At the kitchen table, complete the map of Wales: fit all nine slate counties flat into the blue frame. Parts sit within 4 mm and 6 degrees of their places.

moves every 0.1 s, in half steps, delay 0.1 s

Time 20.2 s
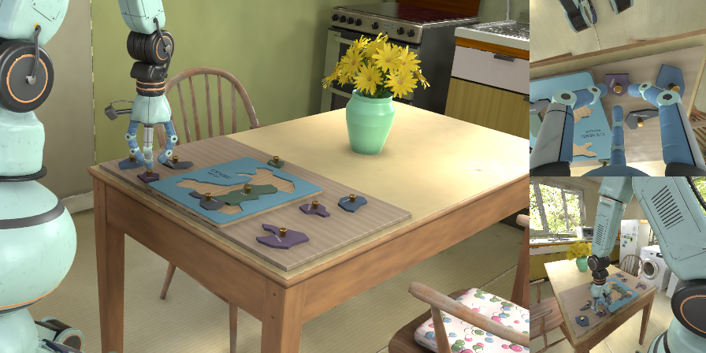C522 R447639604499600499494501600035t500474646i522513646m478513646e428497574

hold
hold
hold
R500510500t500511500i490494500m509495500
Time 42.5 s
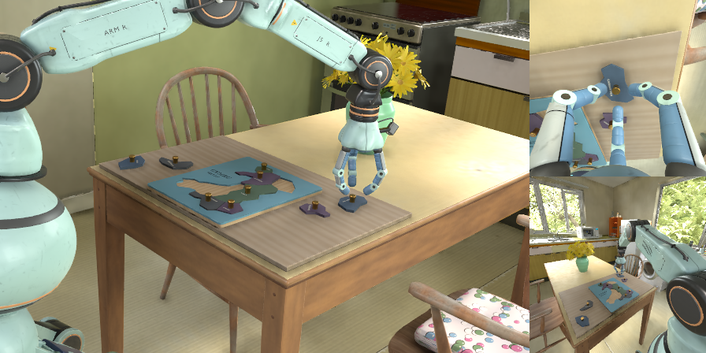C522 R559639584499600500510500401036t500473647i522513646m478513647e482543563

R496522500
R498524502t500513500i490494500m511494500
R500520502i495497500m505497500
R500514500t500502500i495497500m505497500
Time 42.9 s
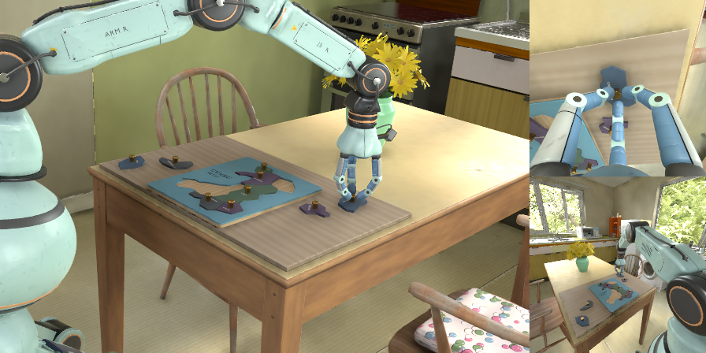C522 R559644584499600500510500401012t500487647i512507647m488508647e482545563

R500508500t500503498i497498498m503498498
Rt500507496i492495495m509494495
R500506500t500512494i486492491m514492491
Rt500512494i486492491m515491491
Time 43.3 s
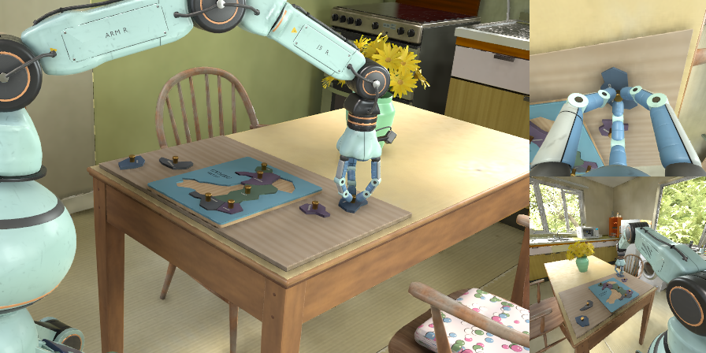C522 R559644584500600500510500401008t500489646i511506646m489507646e482546563

Ri486492491m515491490
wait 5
R500488498
R496470500500498500500
R484454501500490500500t500509495i488494493m512492493
R466446501500480500500t500507496i491496495m510494494
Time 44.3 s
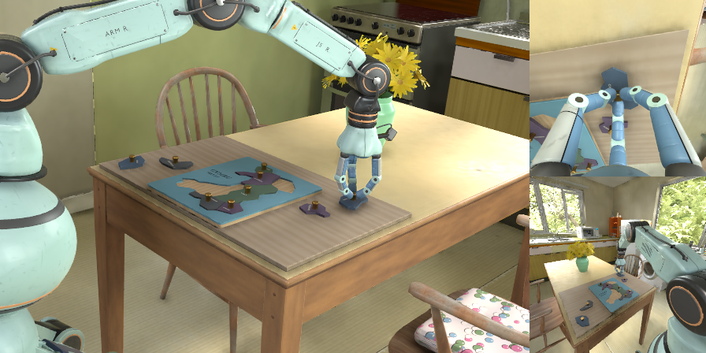C522 R558640584499600500512500401008t500489646i511506646m489507646e480541563

R436460500500464500500t500509495i489495494m511493493
R412478500500448502500t500510495i487494493m513492492
R400492501500440502500t500511494i486493492m515491491
R396498501500438500500
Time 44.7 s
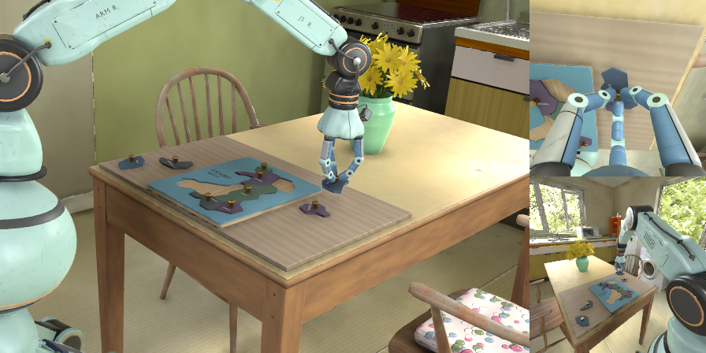C522 R542633584499600500542500409008t500489646i511506646m489507646e470523564

R396500501500438500500
R394500498498438502500
R392500500498436502500
R394500500500436502500
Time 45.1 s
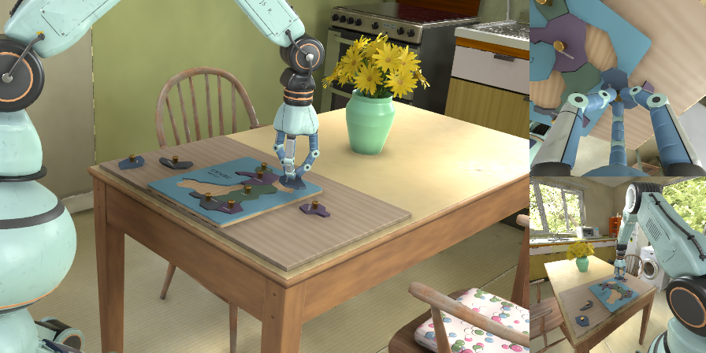C522 R519633584500600500579500439008t500489646i511506646m489507646e457509565

R394500500500436502500
R398500501500440502500
R396502501500440502500
R401506501500442502500
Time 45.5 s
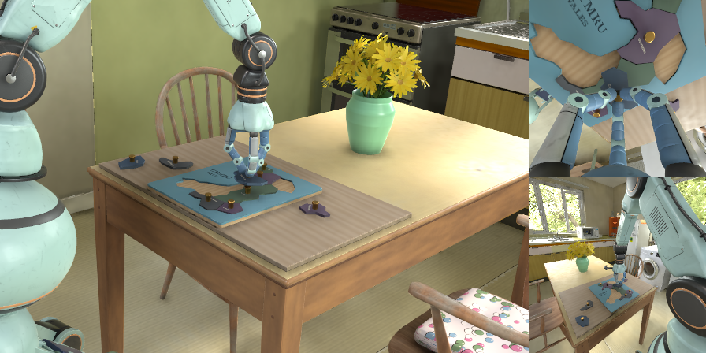C522 R496633585500600500598500482008t500489646i511506646m489507646e445500565

R428516501500456502500
R456524500500474502500
R480524500500488502500
R494520499
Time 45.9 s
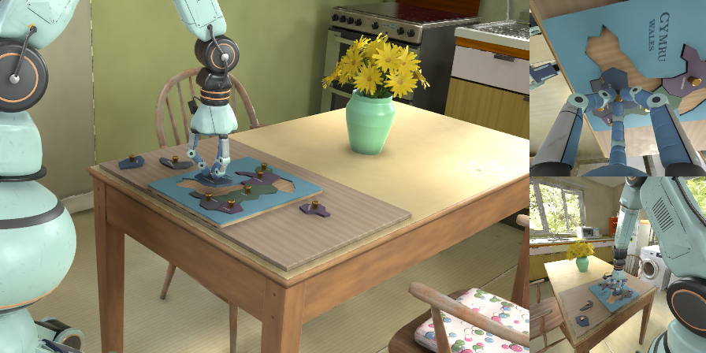C522 R482637585499600500599501511008t500489646i511506646m489507646e443499566

R500514500
hold
hold
R500500500
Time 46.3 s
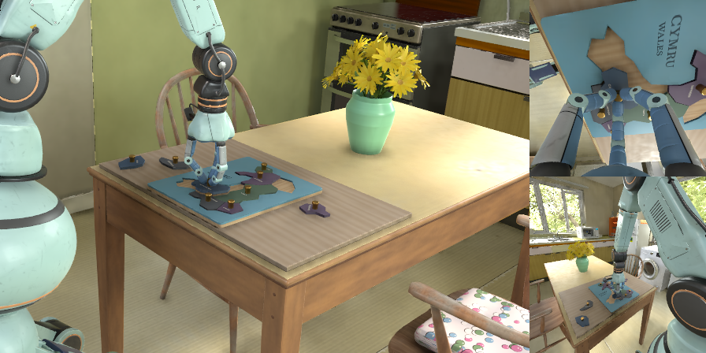C522 R481640585499600500599501511008t500489646i511506646m489507646e444501567

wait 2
Rm515490490
R500502500
R500504500
R500508502
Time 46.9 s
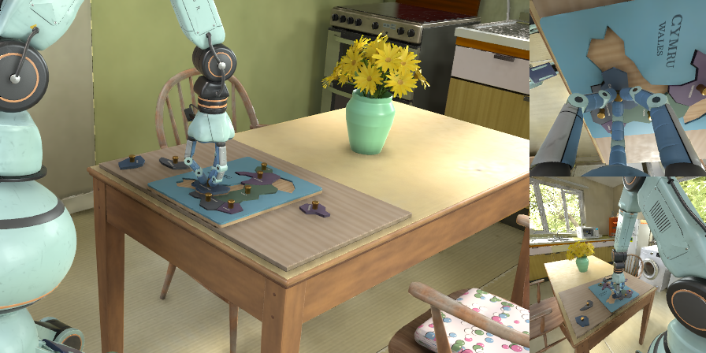C522 R481640585499600500599501511008t500489646i511506646m489507646e444501567

R500508500
R500508500
R500506500
R500504500
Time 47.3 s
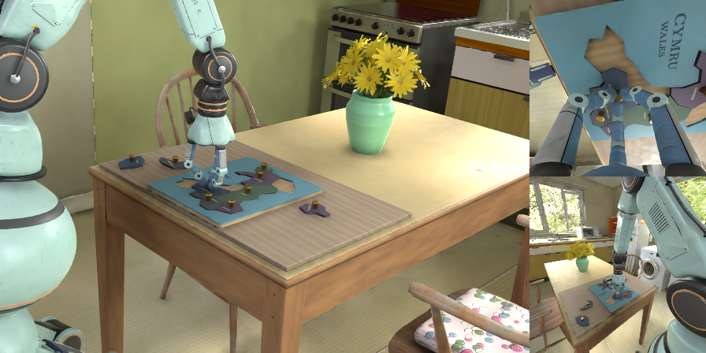C522 R481642585499600500599501511008t500489646i511506646m489507646e445502568

hold
hold
R500498500t500505498i492496496m508495496
Rt500501500i499500500m501500500
R500496500t500498500i502501500m498501500
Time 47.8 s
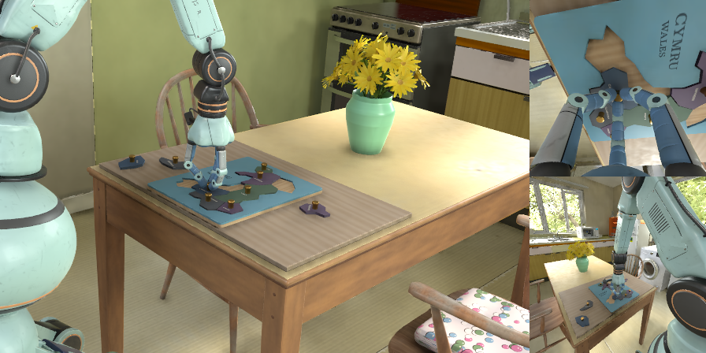C522 R481642585499600500599501511009t500489646i511506646m489507646e445502568

R500492500t500496500i504502500m497502500
R500484500t500488500i509505500m491505500
R498476502t500486500i511506500m489506500
R487466509i508505500m491504500
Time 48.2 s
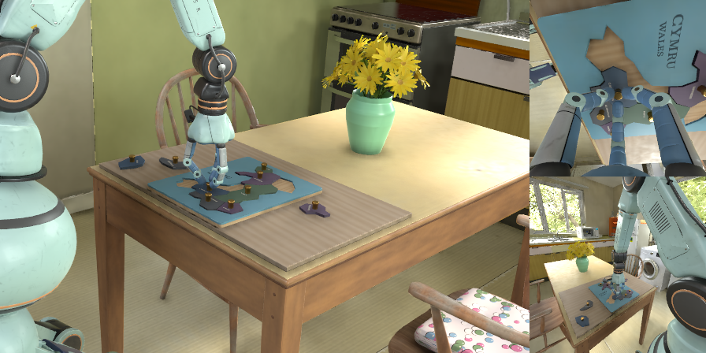C522 R481639585499600500599501511022t500481646i516509646m484510646e443500567

R474462522500498500500t500495500
R452472540500496500500
R435486554500496500500
R426496562500494500500
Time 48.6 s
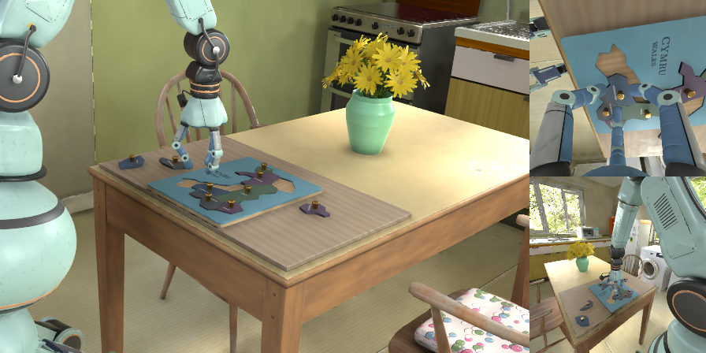C522 R474633591499600500599501513037t500473646i522513646m477513646e435496567

R424500563500494500500
R422500563500494502500
R420500565502494502500
R422500565502494500500
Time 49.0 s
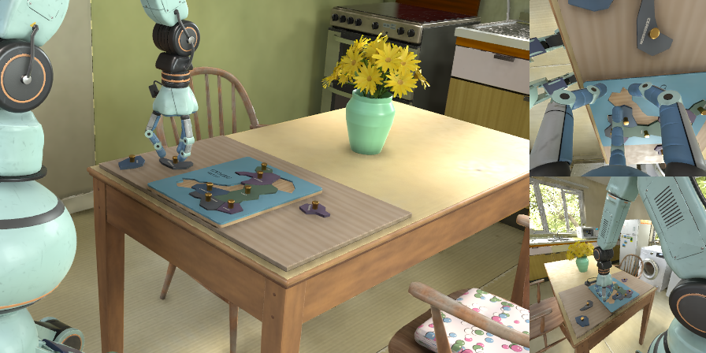C522 R457632605500600499598501518037t500473646i522513646m477513646e428495572

R424504565500494500500
R424512563500494502500
R430520558502494502500
R450526544
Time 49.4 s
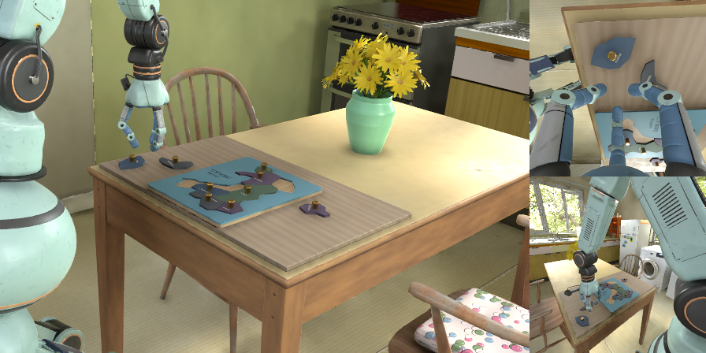C522 R440634619500600499598500522037t500473646i522513646m477513646e423498579

R472526524
R487520509
hold
R500504500
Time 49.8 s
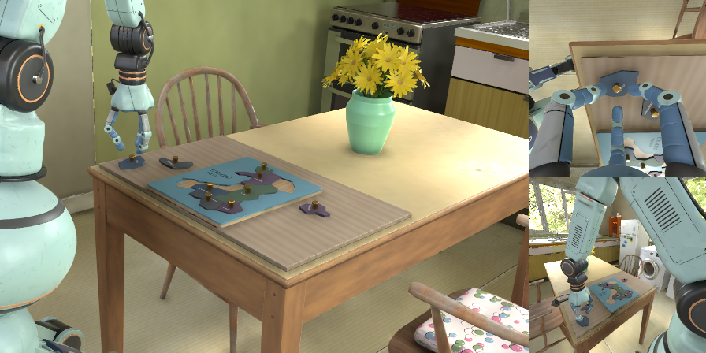C522 R435639624500600499597500523037t500473646i522513646m477513646e422500583

hold
R502500500500498500500
hold
hold
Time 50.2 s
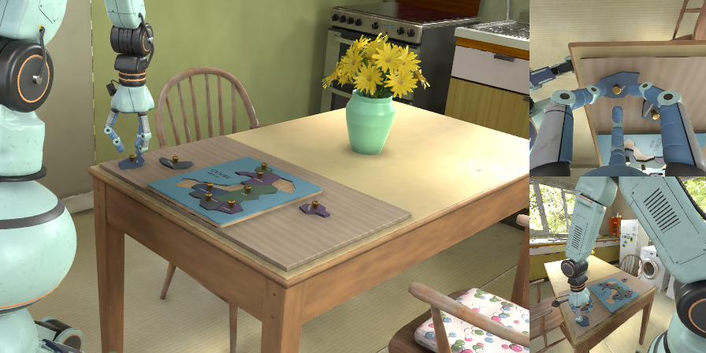C522 R435639624500600499597500524037t500473646i522513646m477513646e423500583

R500510500t500505500i496498500m505498500
R500522500t500511500i491495500m510495500
R500524500t500511500m510495500
R500520500t500512500i491494500m510494500
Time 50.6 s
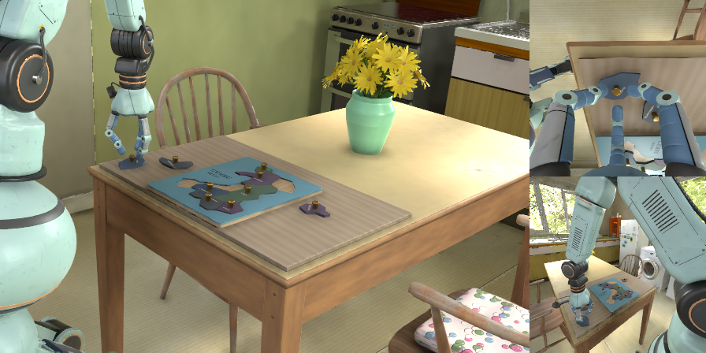C522 R435642624500600499597501524025t500480647i518511646m482510647e424502586

R500512500t500502499i498499499m503498499
R500508500t500506497i493496496m508496496
Rt500510495i487493493m513493492
Rt500513495i484491492m516491491
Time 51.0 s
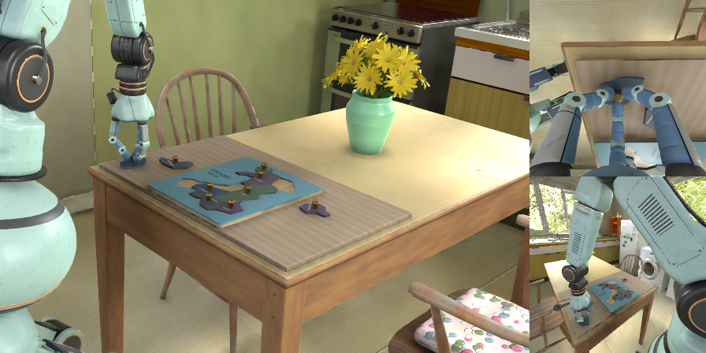C522 R435645624500600499597500524011t500487645i512507645m489506645e424504587

Rt500511495
Rm514492492
hold
Ri485491491
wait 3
R500486500
R502472498500502500500
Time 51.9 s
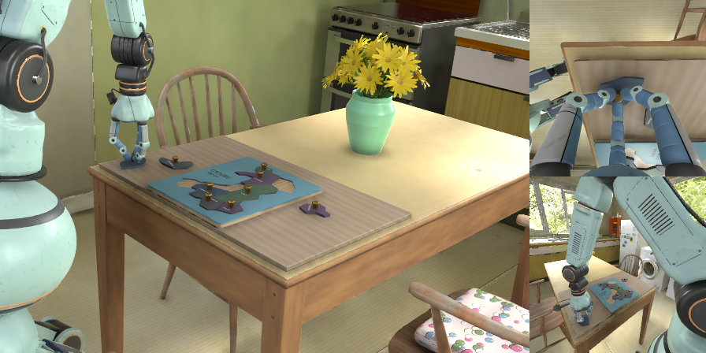C522 R435643624500600499597500524008t500489645i511506645m490506645e424503586

R514458495500512500500
R531452491500526500500
R556464485500546500500
R578482479498564500500
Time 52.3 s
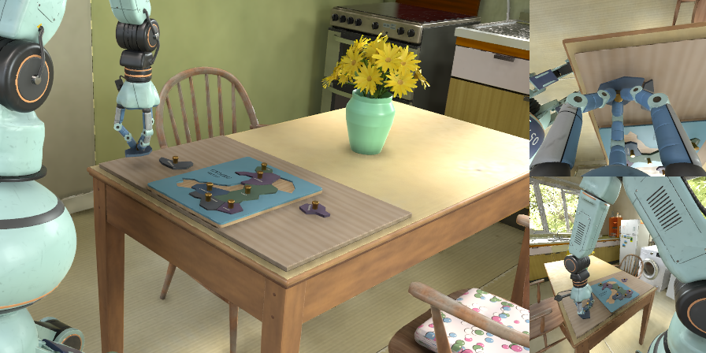C522 R441635622500600500600500504008t500489645i511506645m490506645e424498579

R591494476498574500500
R593498476500576500500
R593500474500578500500
R593500474498578498500
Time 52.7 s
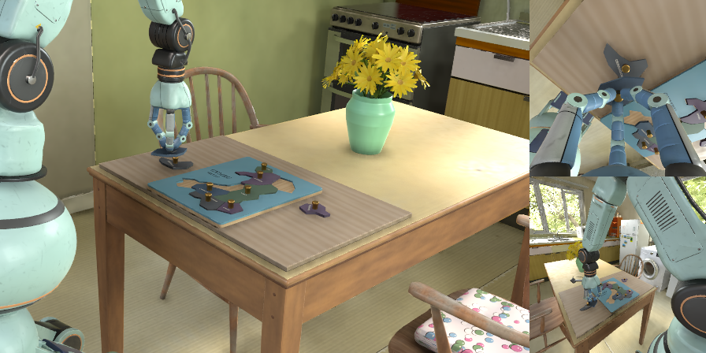C522 R461634617499600499586501449008t500489645i511506645m490506645e432500577

R593500474498576498500
R591500474500574498500
R591498474500576498500
R591500474498576500500
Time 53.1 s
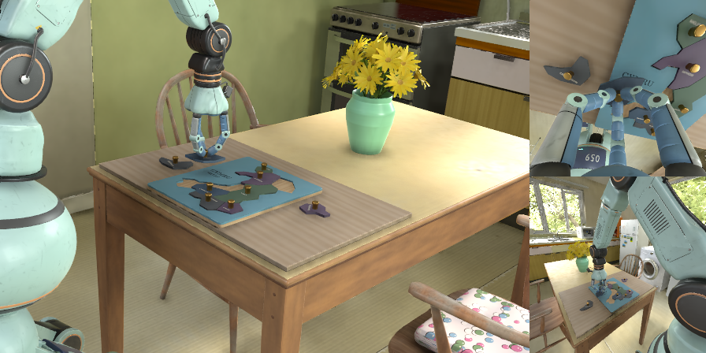C522 R482634611499600499542500409008t500489645i511506645m490506645e441503575

R593500476498576498500
R595500474500578498500
R591500474500576498500
R591500476500576498500
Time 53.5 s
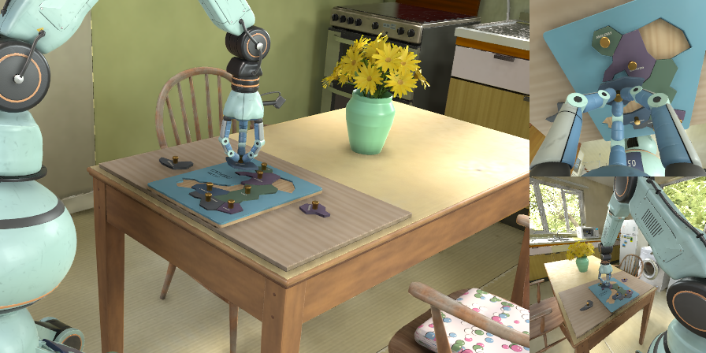C522 R502634605499600499484499401008t500489645i511506645m490506645e451509574

R589502476498574498500
R582506477498570498500m514493492
R562514483500552498500
R539522489500532498500
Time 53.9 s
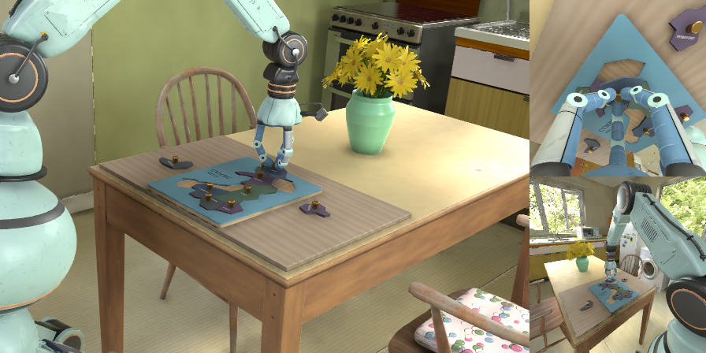C522 R520636600499600499438498421008t500489645i511506645m490506645e460517572

R518524496500516498500
R504520498
R500512500
hold
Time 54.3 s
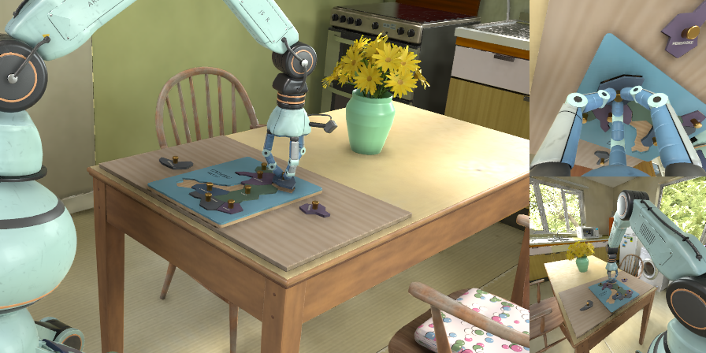C522 R522640600500600499433499426008t500489645i511506645m490506645e463520573

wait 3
R500500500
R498504500
R498506502
R498508502
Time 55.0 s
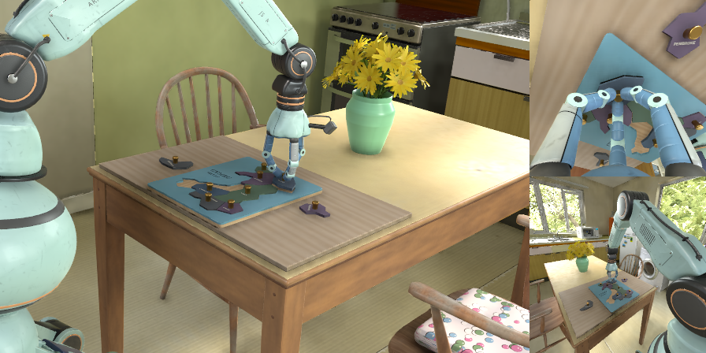C522 R522641600500600499433499426008t500489645i511506645m490506645e463520573

R500508500
R500508500
R500506500
hold
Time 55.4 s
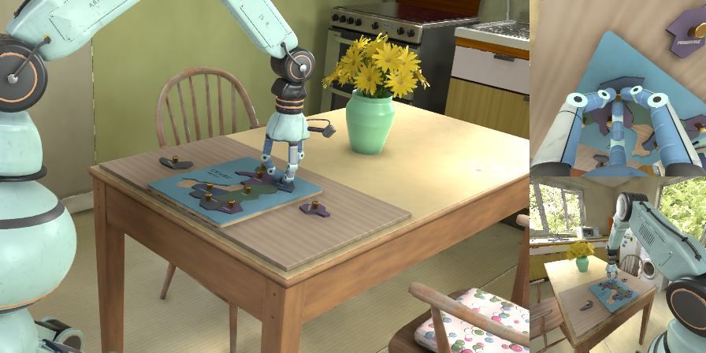C522 R522643600500600499433499426008t500489645i511506645m490506645e464521573

hold
Rt500505498i492496496m507497497
R500498500t500501500i499500500m501500500
R500496500t500498500i502501500m498501500
R500494500t500496500i504502500m497502500
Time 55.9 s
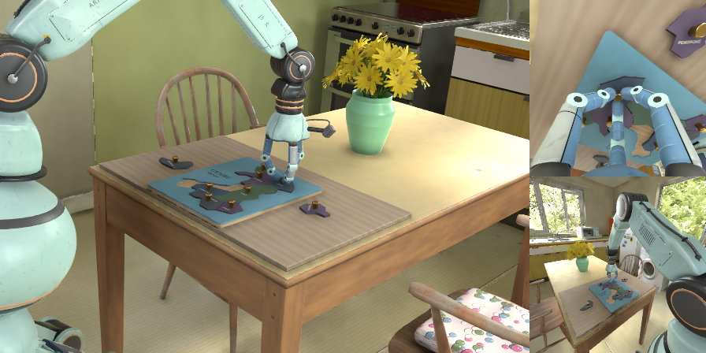C522 R522642600500600499433499426011t500487646i512507646m488507646e463521573

R500486500t500488500i509505500m491505500
R502474496t500487500i510506500m489506500
R509466485i508504501m491505501
R519462468500498502500
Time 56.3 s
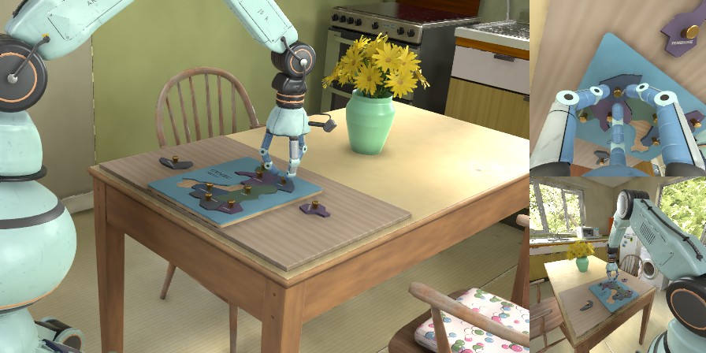C522 R523637599500600499433499426034t500475646i521512646m479512646e462518572

R535472441t500499501
R548490418500496500500
R552508408500496500500
R550518412500496500500
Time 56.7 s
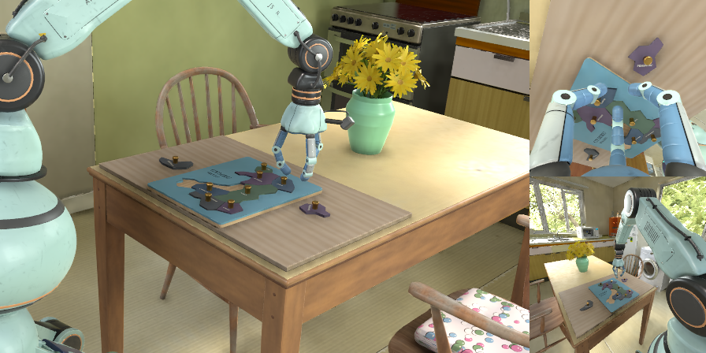C522 R532635582499600499435499424036t500474647i523513647m477513647e466518564

R536522437
R521524464
R509516485
R502508496
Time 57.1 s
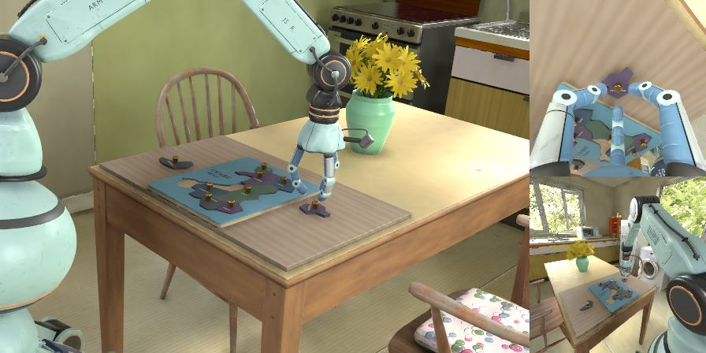C522 R538639573499600500436499423036t500474647i523513647m477513647e471522560

hold
hold
R498512500t500507500i495497500m505497500
R498524500t500513500i489494500m511494500
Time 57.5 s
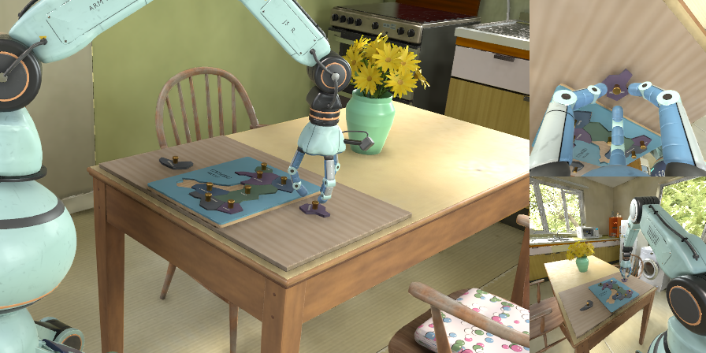C522 R537640573499600499436499423035t500475647i522512647m478513647e471522560

R500526502t500513500m511494500
R500520502t500506500i492496500
R500514500t500505498i494497497m506496497
Rt500510496i489494494m511493494
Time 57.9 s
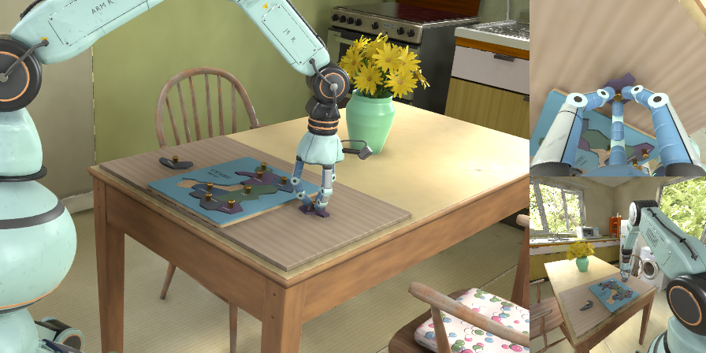C522 R537645573499600499436499423012t500486647i512507647m488507647e473525561

R500504500t500514493i484491490m516491490
hold
Ri485491491
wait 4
R500486500
R496470500500498500500
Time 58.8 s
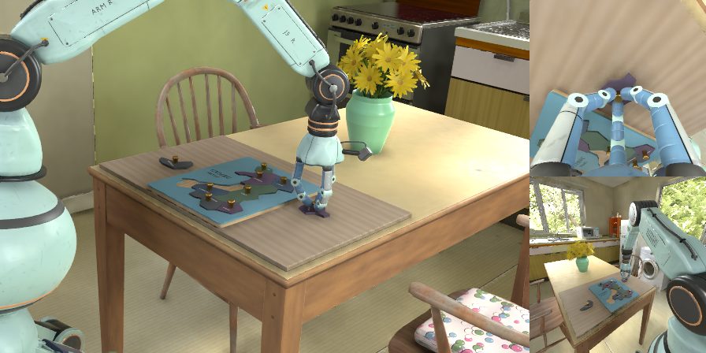C522 R537645573499600499436499423009t500489646i511507646m489506646e473524561

R486456503500494500500
R469450509500488500500
R444462519500478500500
R423482525500470500500
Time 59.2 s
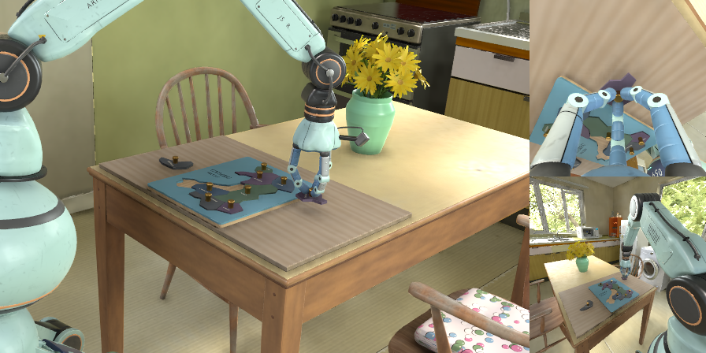C522 R532635574500600500441500419009t500489646i511507646m489506646e465515561

R415494528500466500500
R411498530500464502500
R409500530500464502500
R407500530500462500500
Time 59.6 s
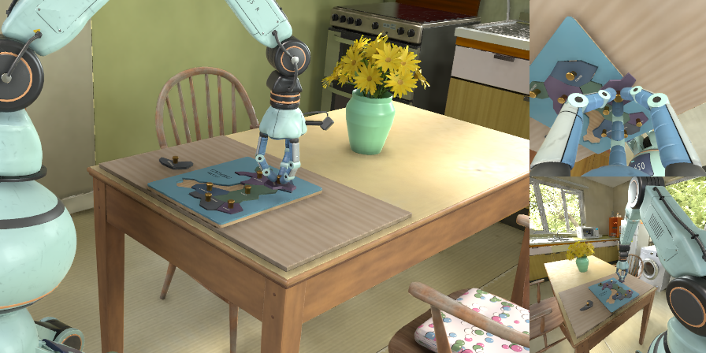C522 R513634581500600499465499406009t500489646i511507646m489506646e455507564

R409500530500462500500
R409500530500464502500
R409500532500464502500
R407500532500464502500
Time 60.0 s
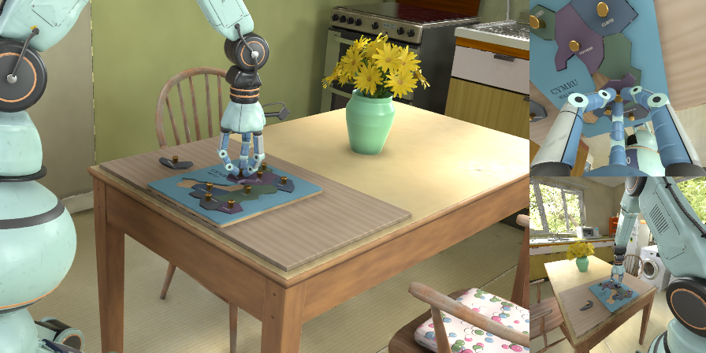C522 R493634587500600499493499400009t500489646i511507646m489506646e444500566

R411502528500466502500
R417506527500468502500
R440514521502476502500
R463524513502484500500
